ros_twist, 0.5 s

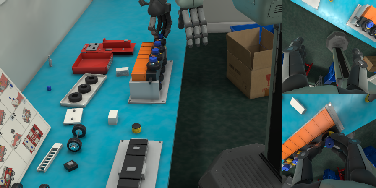R 404 -175 160, 1 0 -100, -79 -62 -1, 22, tips 0 -19 145, 23 14 146, 0 21 147, -23 13 146. L 421 243 318, 0 0 -100, 0 -100 0, 126, tips 0 76 145, 23 -74 147, 0 -74 147, -23 -74 147. Base. Camera 826 1428 808, -17 -86 -49, -97 24 -7

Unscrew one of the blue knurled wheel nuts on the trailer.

right_twist: {linear: {x: -0.003, y: 0.000, z: 0.000}, angular: {x: -0.02, y: 0.00, z: 2.07}}
right_gripper: {position: 0.008}
right_thumb: {thumb_x: 0.000, thumb_y: -0.005, thumb_z: 0.002}
right_index: {index_x: 0.000, index_y: 0.002, index_z: 0.000}
right_middle: {middle_x: 0.000, middle_y: 0.003, middle_z: 0.000}
right_ring: {ring_x: 0.000, ring_y: 0.002, ring_z: 0.000}
left_twist: {linear: {x: 0.000, y: 0.000, z: 0.000}, angular: {x: 0.00, y: 0.00, z: 0.00}}
left_gripper: {position: 0.126}
left_thumb: {thumb_x: 0.000, thumb_y: 0.000, thumb_z: 0.000}
left_index: {index_x: 0.000, index_y: 0.000, index_z: 0.000}
left_middle: {middle_x: 0.000, middle_y: 0.000, middle_z: 0.000}
left_ring: {ring_x: 0.000, ring_y: 0.000, ring_z: 0.000}
cmd_vel: {linear: {x: 0.000, y: 0.000}, angular: {z: 0.000}}
